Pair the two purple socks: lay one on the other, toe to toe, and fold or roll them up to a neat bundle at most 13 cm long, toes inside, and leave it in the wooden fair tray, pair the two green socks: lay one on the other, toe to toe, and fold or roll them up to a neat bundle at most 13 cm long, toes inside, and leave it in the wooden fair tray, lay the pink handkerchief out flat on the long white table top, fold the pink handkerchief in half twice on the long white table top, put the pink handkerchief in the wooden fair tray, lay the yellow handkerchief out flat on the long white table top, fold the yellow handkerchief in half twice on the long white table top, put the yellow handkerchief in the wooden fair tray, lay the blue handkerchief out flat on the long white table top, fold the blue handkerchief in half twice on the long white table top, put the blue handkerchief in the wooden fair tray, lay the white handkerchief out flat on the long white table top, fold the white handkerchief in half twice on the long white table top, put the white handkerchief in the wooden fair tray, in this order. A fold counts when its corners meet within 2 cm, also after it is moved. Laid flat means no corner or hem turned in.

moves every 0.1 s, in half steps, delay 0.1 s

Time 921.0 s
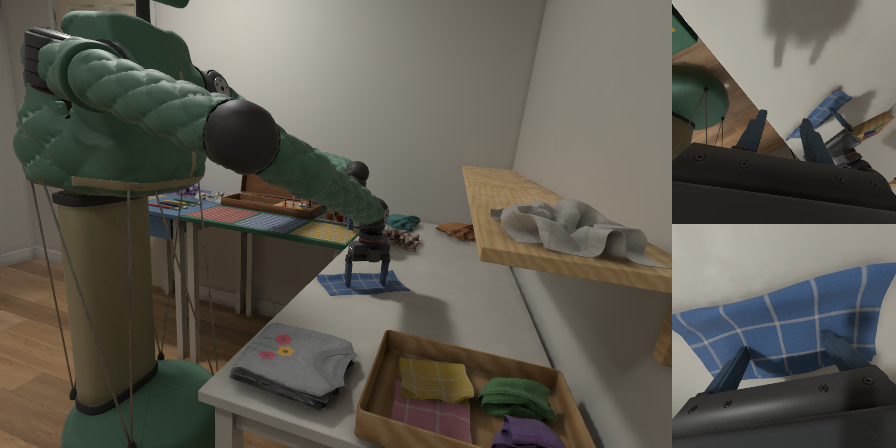C515 R530606496500600500596500529099e460503401 L525582563502585447560457433047e446524691

R483502505500528500500
R485502506500528500500
R486502504500526500500
R486502504500524500500
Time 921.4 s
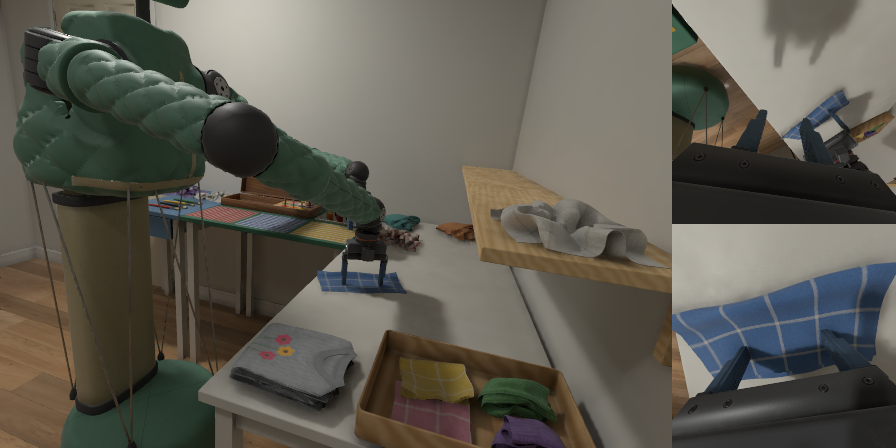C515 R528606497500600500600500509099e460504400 L525582563502585447560457433047e446524691

R485502506500524500500
R485502506500522500500
R485502506500522500500
R485502506500522500500
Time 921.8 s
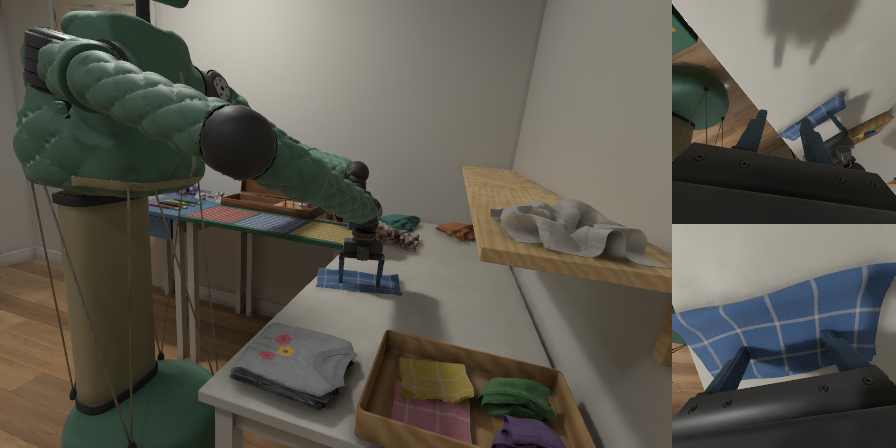C515 R526606498500600500600500491099e459506400 L525582563502585447560457433047e446524691

R483502505500524500500
R483502505500522500500
R483502505500516500500
R483502505500510500500
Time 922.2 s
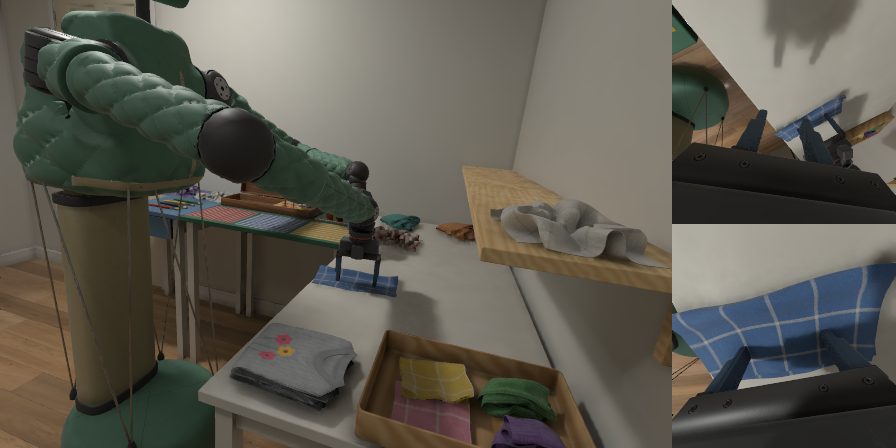C515 R524606499500600500597500477099e459507400 L525582563502585447560457433047e446524691

R483502505500508500500
R483502505500508500500
R483502505500506500500
R485502503500506500500
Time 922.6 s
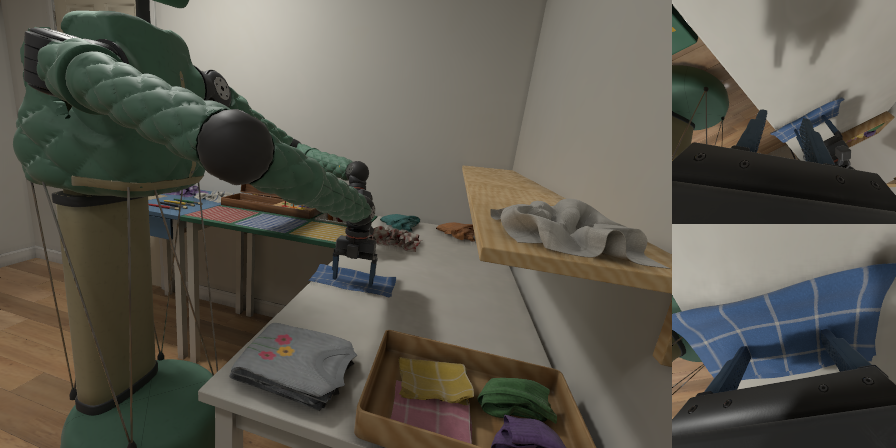C515 R521606500500600500596500471099e458507399 L525582563502585447560457433047e446524691

R489502501
hold
hold
hold
R492502501
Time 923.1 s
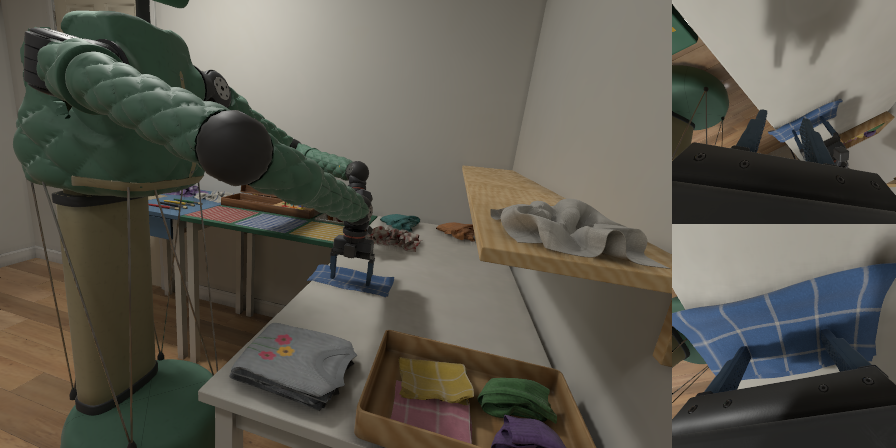C515 R520606501500600500595500469099e458508399 L525582563502585447560457433047e446524691

R489502501
hold
hold
hold
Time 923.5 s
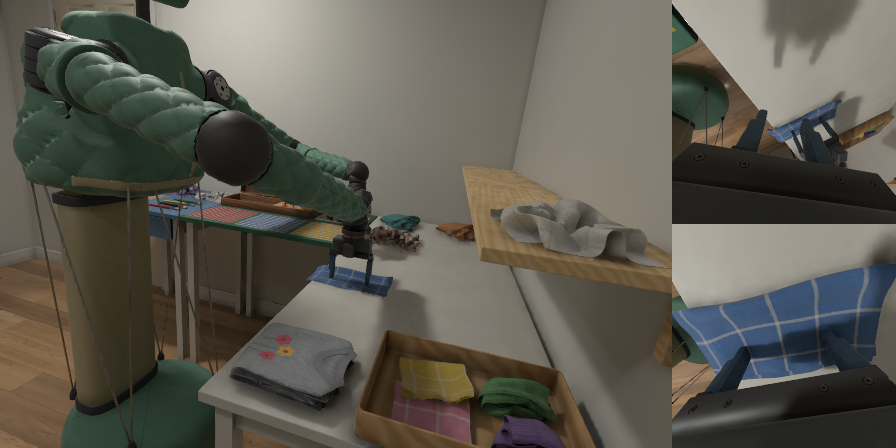C515 R519606501500600500595500468099e458508399 L525582563502585447560457433047e446524691

R496496499
R496490499
R498484499
R497478500500500497491 L496496499498500499500
R490474500497502487500 L491498495495500496500
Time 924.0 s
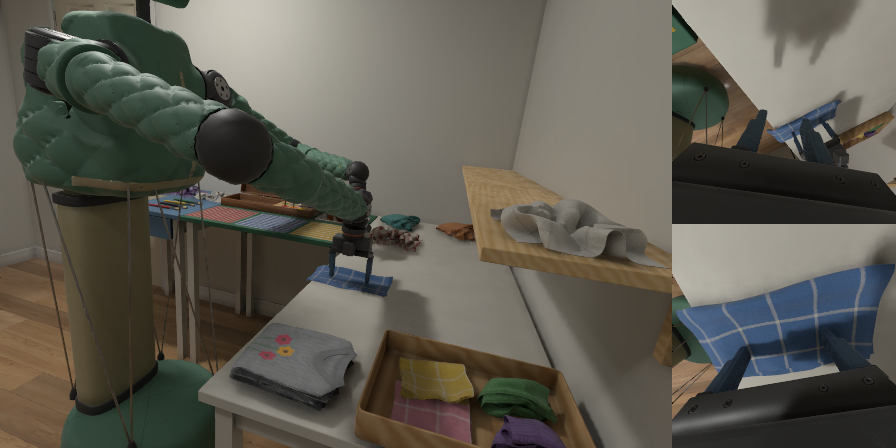C515 R519604501500600500595500468099e458507399 L525582563502585447560456433047e446524691

R482470501494504475481 L485502490491500492500
R466466504493504471500 L473504486489500491500
R454462506491504470490 L462508480490500490500
R445464507491504470500 L455510474490500490500
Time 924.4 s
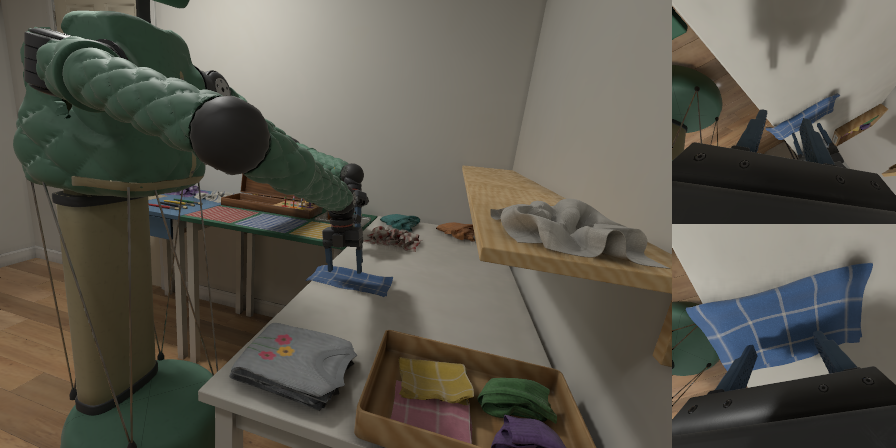C515 R513597502519598494592480466070e457502395 L520583560507580441557448436047e442523694

R440468508491504470490 L451514468488500490500
R441474506493506471500 L451514465488500490500
R442482505493504471495 L452514461489500491503
R445492502491502472500e506508512 L454514458489500491500
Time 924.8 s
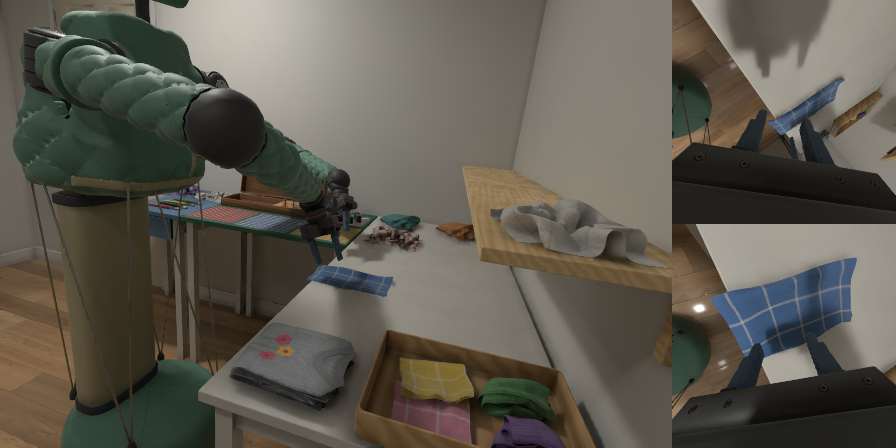C515 R501592504540591488584458465055e456501393 L510586553512575434553439441047e438525695

R448500501491502472495e507514516 L454514452489500491500e483552483
R449508500491502472500e506524518 L450516444492500491500
R448514497491500472494e503532518 L449516439492500491500
R455518495491500472500e504534524 L452518435491500492500
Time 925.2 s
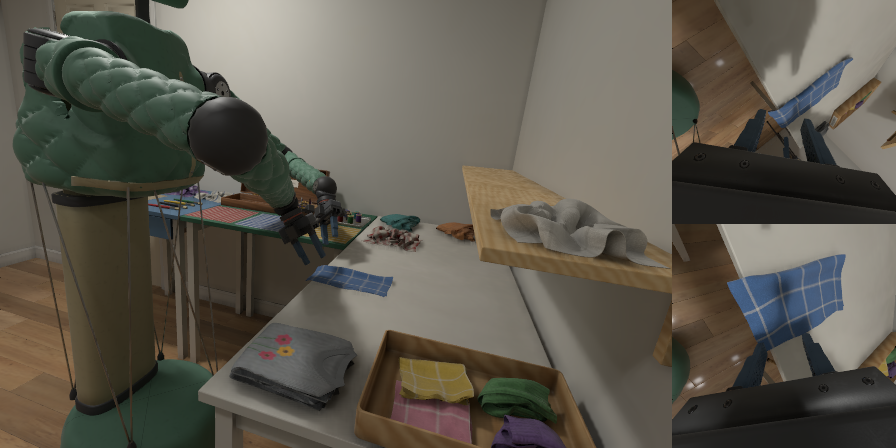C515 R490594504557580482573440468044e457505396 L500590542517569429549432445050e434537691

R466522498493500474500 L453522437491500492500
R474526500494500479500 L456532436491500492500
R484530500494500488500 L463536444493500492500
R493520499497500495500 L478524467497500495500
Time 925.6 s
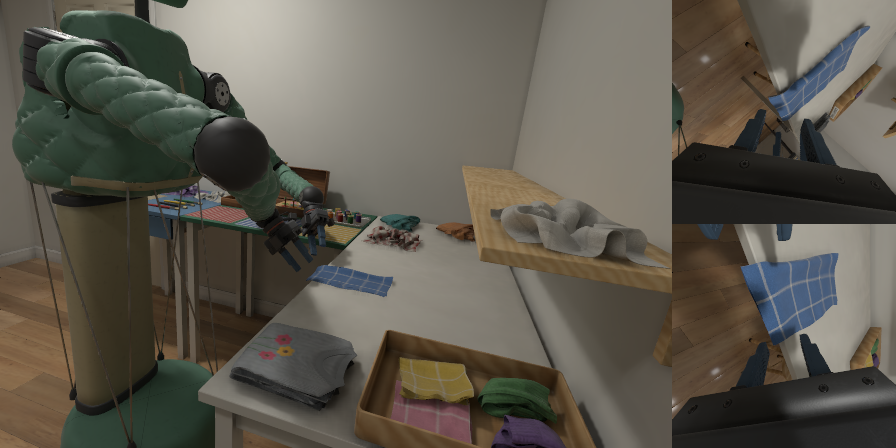C515 R485600504568570479564429471044e458512400 L492597529520563425545426449050e428552684

R496506499 L490508487
hold
hold
R499510502500500500503 L498514499500500500503
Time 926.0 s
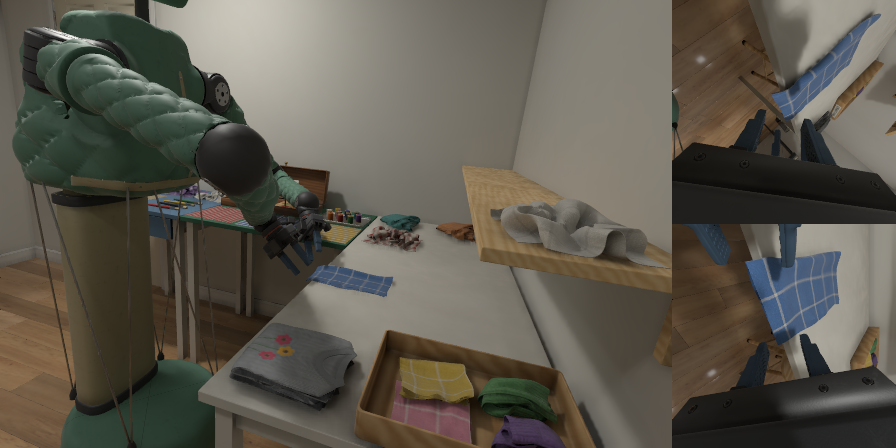C515 R484601504569569478563428471044e458513401 L491598528521563425544426450050e427555683

R500522503500502500506 L498532496500500500504
R502526501 L499536494e503512490
R506520499 L501526493
R512514494 L509516489500500500500
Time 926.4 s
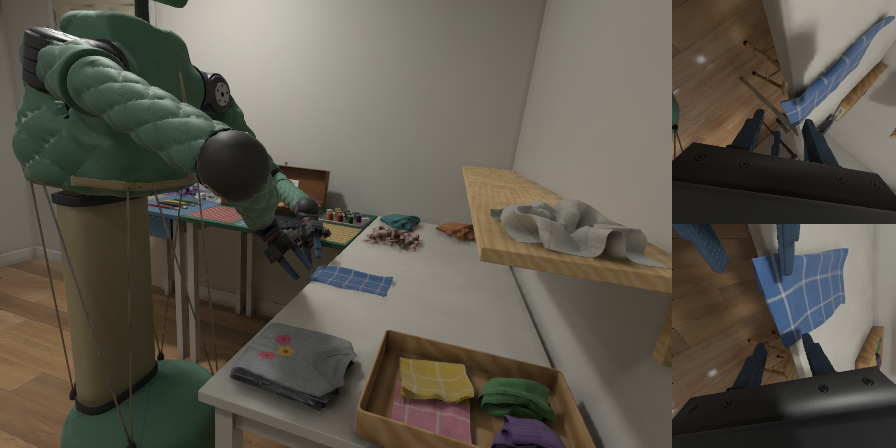C515 R485606504569569478563428471050e458516403 L492605527521563425544426450054e426557681

R519508492 L515512484
R530506488 L526506477
R536504488 L531504474
R531502487e503488497 L528502479
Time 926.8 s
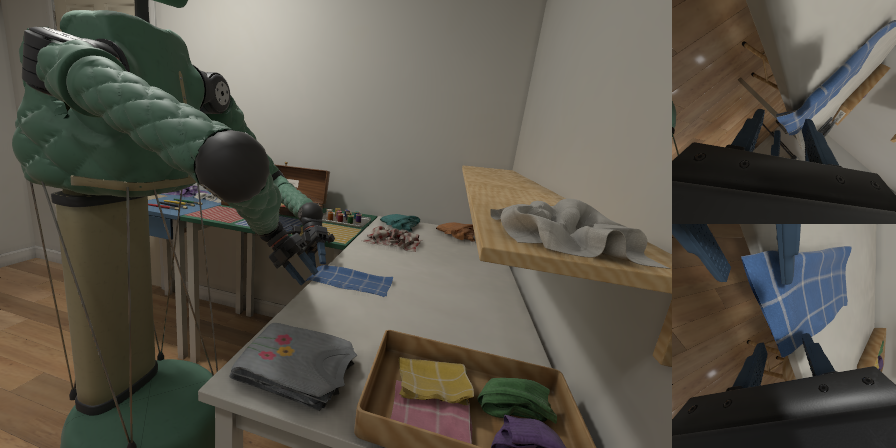C515 R491608502568569478563428471050e457515401 L497607522520563425544426450054e429562676

R523500490501500498493e504488498 L521500486500500500491
R508492496 L508494493
R500486500500500500486 L501488498500500500482
R494480501 L496482505
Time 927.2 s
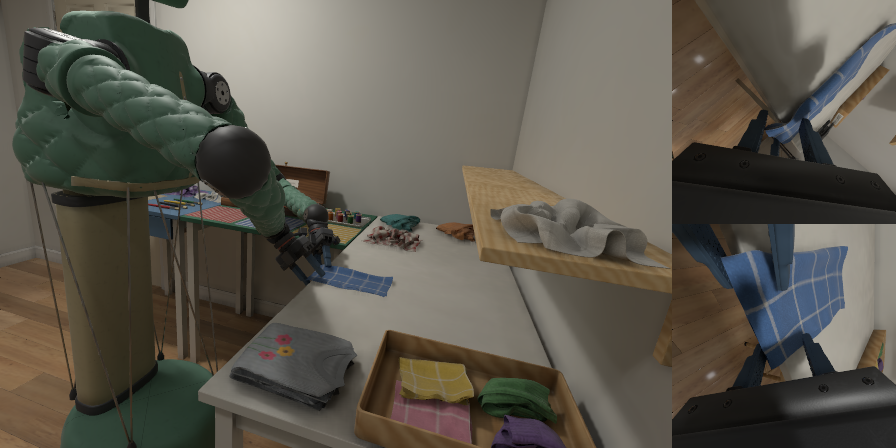C515 R495607501569569478563428470036e458513401 L499607521520563425545426450036e431563674

R493480502500500500493 L497476503500500497490
R493482502 L496480505500500497493
R494484501500500500493 L497478503498500499494
R493488499 L496484505500498500495
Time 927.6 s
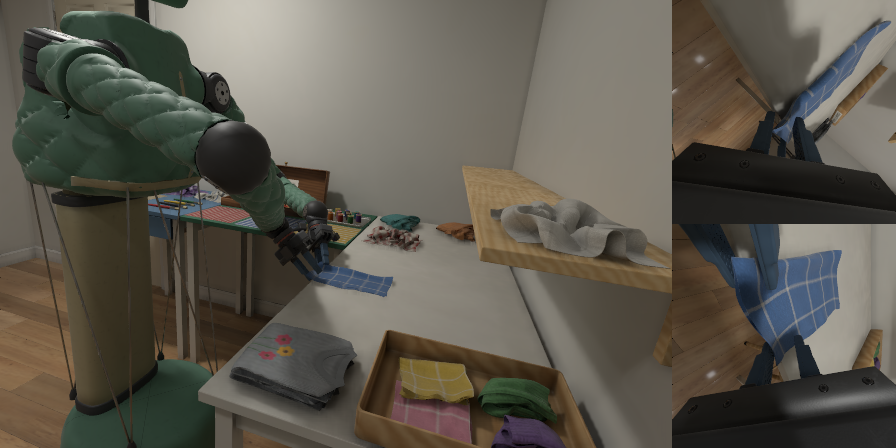C515 R494604502569569478563428470022e458511401 L499604522519563425545426450023e431561675

R490492502500500500489 L495488503501498498488e505492504
R489498504 L491498505
R488502506500500500489 L489504507498500499484
R487506503 L489508507
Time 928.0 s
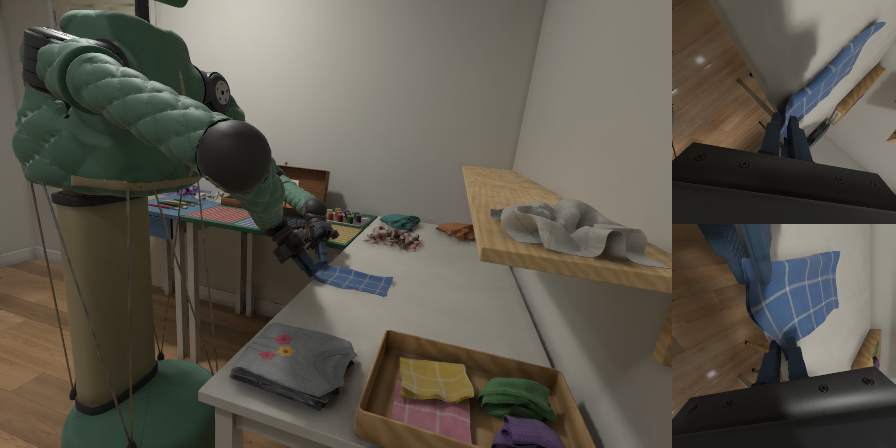C515 R492604502568569478563428470002e458512401 L498603523520563425545426450002e430559677

R487506503 L491506505500500500500
hold
R496502499 L497500500
hold
